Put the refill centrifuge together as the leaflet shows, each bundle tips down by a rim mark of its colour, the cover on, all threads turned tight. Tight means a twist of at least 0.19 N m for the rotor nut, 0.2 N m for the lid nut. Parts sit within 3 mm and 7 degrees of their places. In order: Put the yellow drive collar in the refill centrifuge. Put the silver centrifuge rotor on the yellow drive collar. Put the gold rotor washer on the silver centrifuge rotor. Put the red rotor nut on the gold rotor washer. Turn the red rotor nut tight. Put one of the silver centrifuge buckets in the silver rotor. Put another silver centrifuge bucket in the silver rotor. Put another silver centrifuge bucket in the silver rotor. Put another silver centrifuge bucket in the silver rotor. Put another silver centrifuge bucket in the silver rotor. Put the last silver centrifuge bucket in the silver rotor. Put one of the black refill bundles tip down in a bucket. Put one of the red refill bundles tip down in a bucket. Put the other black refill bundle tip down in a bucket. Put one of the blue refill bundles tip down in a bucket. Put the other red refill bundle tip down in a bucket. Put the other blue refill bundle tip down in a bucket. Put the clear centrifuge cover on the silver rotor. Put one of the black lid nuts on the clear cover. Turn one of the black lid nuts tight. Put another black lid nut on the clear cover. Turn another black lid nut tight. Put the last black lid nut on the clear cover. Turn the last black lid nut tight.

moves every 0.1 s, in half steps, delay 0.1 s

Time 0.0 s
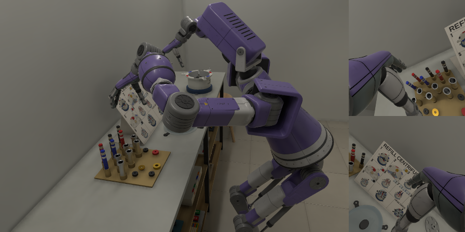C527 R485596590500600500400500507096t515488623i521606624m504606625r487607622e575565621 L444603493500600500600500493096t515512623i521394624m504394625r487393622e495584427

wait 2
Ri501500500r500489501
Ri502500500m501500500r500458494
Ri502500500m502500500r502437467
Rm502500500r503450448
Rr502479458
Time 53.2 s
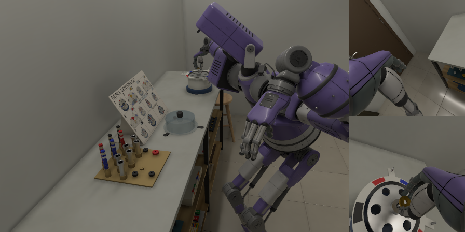C527 R530640719500600500436500577023t515527625i524565625m506565625r490543556e573612637 L545597400500600500575500566096t515512623i521394624m504394625r487393622e618596397

R499512498
R500512500
R500512500
R500512500
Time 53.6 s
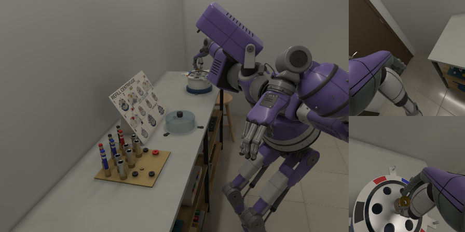C527 R530642719500600500436500577023t515527625i524565625m506565625r490543556e573613636 L545597400500600500575500566096t515512623i521394624m504394625r487393622e618596397

R500510500
R500510500
R500510500
hold
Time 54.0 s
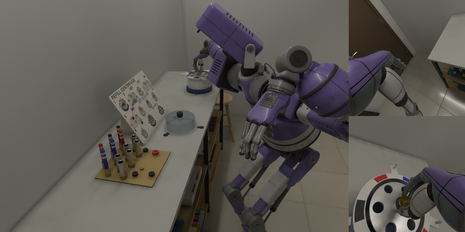C527 R530645719500600500436500577023t515527625i524565625m506565625r490543556e573615636 L545597400500600500575500566096t515512623i521394624m504394625r487393622e618596397

hold
Rt500508498i500497499m500497499
Rt500504500i500499500m500499500
Rt500499500i500501500m500501500
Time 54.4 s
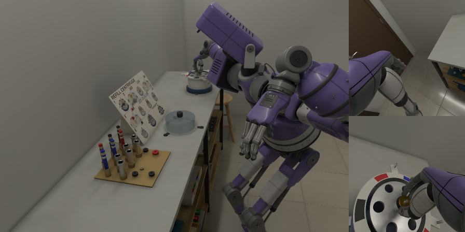C527 R530646719500600500436500577023t515527625i524565625m506565625r490543556e573615636 L545597400500600500575500566096t515512623i521394624m504394625r487393622e618596397

hold
Rt500498500i500502500m500501500
Rt500498500i500502500m500502500
Rt500496500i500504500m500504500
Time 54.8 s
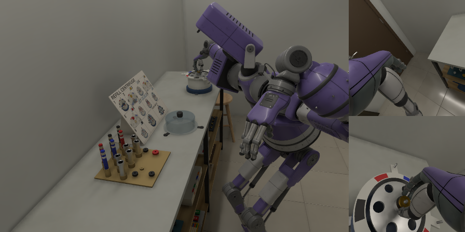C527 R530646719500600500436500577027t515525625i524567625m506567625r490543556e573615636 L545597400500600500575500566096t515512623i521394624m504394625r487393622e618596397

Rt500493500i500507500m500507500r500498504
Rt500495499m500506500r500497506
Rr500498507
Rr500500505
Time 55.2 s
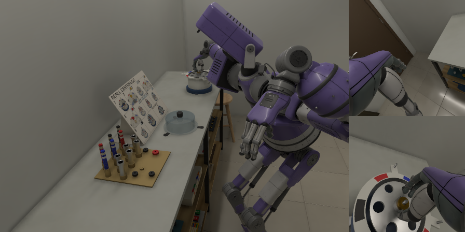C527 R530646719500600500436500577040t515519624i524574625m506574625r490540561e573615636 L545597400500600500575500566096t515512623i521394624m504394625r487393622e618596397

Rr500500504
hold
R491486489500498500500
R480468475500496500500
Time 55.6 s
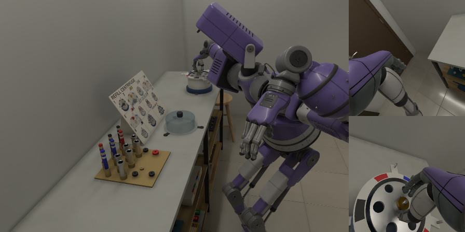C527 R529645719500600500436501577041t515519624i524575625m506574625r490540566e573615636 L545597400500600500575500566096t515512623i521394624m504394625r487393622e618596397

R464468452500492500500
R447482429500488500500
R437492417498486501500
R436496415498484501500
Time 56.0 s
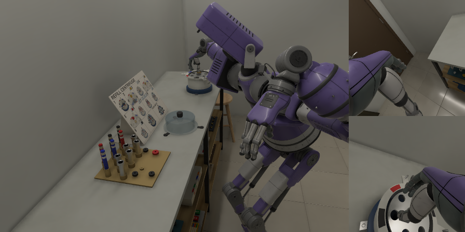C527 R520640707501600501431500572041t515519624i524575625m506574625r490540566e577617635 L545597400500600500575500566096t515512623i521394624m504394625r487393622e618596397

R436498415498484501500
R433498412498484501500
R438498414497486500500
R438496411497486500500e496502501
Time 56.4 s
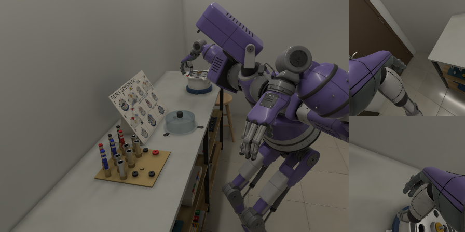C527 R506639688500600501423500564041t515519624i524575625m506574625r490540566e578622633 L545597400500600500575500566096t515512623i521394624m504394625r487393622e618596397

R442496413498484501500
R441498409498484501500
R442496410498484501500
R445496411500484500500
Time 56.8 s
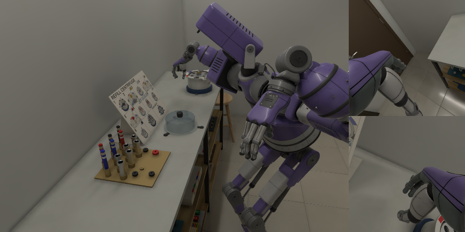C527 R493638668500600500416500555041t515519624i524575625m506574625r490540566e577623633 L545597400500600500575500566096t515512623i521394624m504394625r487393622e618597397

R449498410500486500500
R451496406497484500500
R453496404497484500500
R454496403498484501500
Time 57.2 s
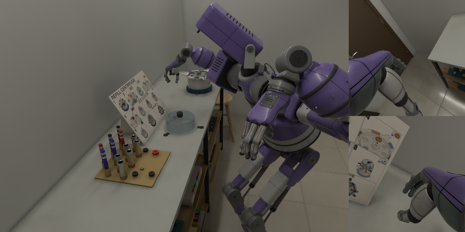C527 R481637648500600500410500544041t515519624i524575625m506574625r490540566e571622634 L545597400500600500575500566096t515512623i521394624m504394625r487393622e618597397

R457496403498484501500e466482509
R460496401500484500500
R466498401500484500500
R466498399498484501500
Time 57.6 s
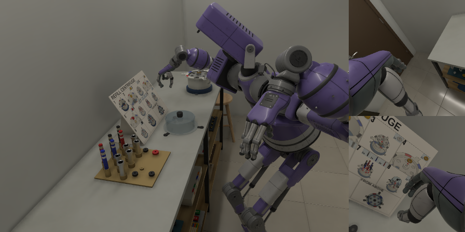C527 R472637626500600501406500533041t515519624i524575625m506574625r490540566e563619637 L545597400500600500575500566096t515512623i521394624m504394625r487393622e618596397

R470502400498486501500
R475504399500486500500
R476508398499484498500
R479514398497484500500
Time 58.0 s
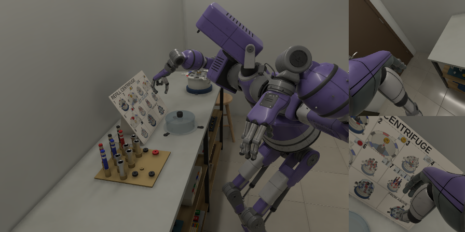C527 R466637603500600501403500522041t515519624i524575625m506574625r490540566e552614638 L545597400500600500575500566096t515512623i521394624m504394625r487393622e618596397

R482520399498484501500
R485522399500484500500
R489524398498486501500
R490524397498486501500
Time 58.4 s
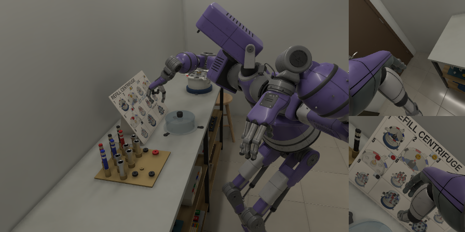C527 R462641584500600501401500512041t515519624i524575625m506574625r490540566e537606636 L545597400500600500575500566096t515512623i521394624m504394625r487393622e618596397

R493526397500484500500
R493528397500484500500
R496526397498486501500e415462450
R497526399498486501500e417470439
